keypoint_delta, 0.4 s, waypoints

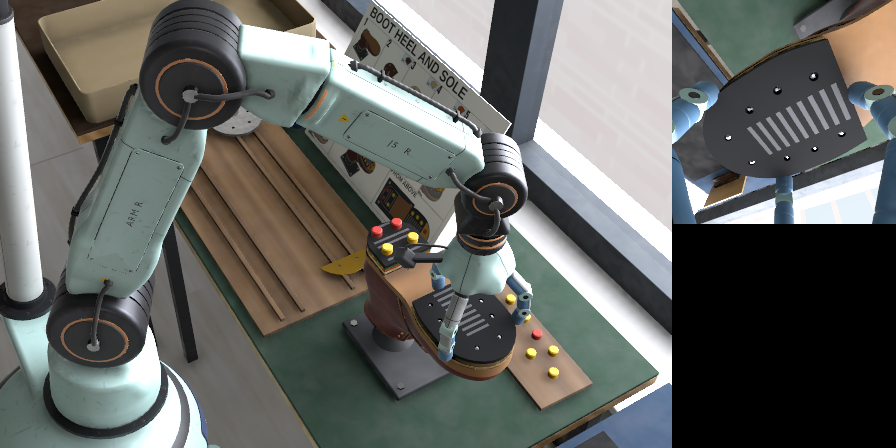R 180 912 717, 1 100 0, 50 -1 86, 116, tips 0 -67 147, 57 32 147, -57 33 147. Base. Camera 1947, 0 72 70, 100 -1 0

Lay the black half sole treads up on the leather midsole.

R501502500507501513493501487t500504501i494497501m506496501 B500500500
